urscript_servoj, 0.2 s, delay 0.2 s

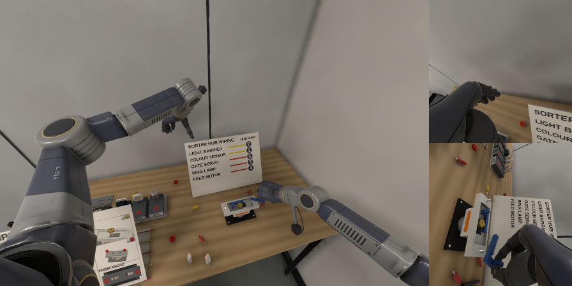R joints 49 63 -97 87 76 -35 -64, 559 -104 149, 53 -2 -85, 6 100 1, 0, tips 15 35 124, 16 55 126, 7 45 63, -10 42 56, -22 42 50. L joints 33 99 -84 67 60 -98 101, 636 285 383, 13 -8 -99, -36 -93 3, 96, tips 15 12 123, 21 -106 124, 4 -106 125, -13 -107 122, -28 -104 102. Torso joints 699. Base. Camera 120 19 754, 77 18 -61, 22 -98 0
servoj([0.8570, 1.0966, -1.7003, 1.5173, 1.3336, -0.6094, -1.1135]) # right
rq_move(255) # right
set_thumb([0.015, 0.035, 0.124]) # right
set_index([0.016, 0.055, 0.126]) # right
set_middle([0.007, 0.045, 0.063]) # right
set_ring([-0.010, 0.042, 0.056]) # right
set_little([-0.022, 0.042, 0.050]) # right
servoj([0.5746, 1.7339, -1.4704, 1.1693, 1.0411, -1.7122, 1.7691]) # left
rq_move(0) # left
set_thumb([0.015, 0.012, 0.123]) # left
set_index([0.021, -0.106, 0.124]) # left
set_middle([0.004, -0.106, 0.125]) # left
set_ring([-0.013, -0.107, 0.122]) # left
set_little([-0.028, -0.104, 0.102]) # left
set_torso([0.699])
set_base([0.000, 0.000, 0.0000])

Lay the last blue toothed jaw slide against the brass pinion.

servoj([0.7074, 1.0343, -1.5652, 1.3152, 1.7423, -0.8132, -1.8185]) # right
set_thumb([0.017, 0.046, 0.121]) # right
set_index([0.018, 0.044, 0.122]) # right
set_ring([-0.011, 0.043, 0.056]) # right
set_base([0.000, 0.000, 0.0002])
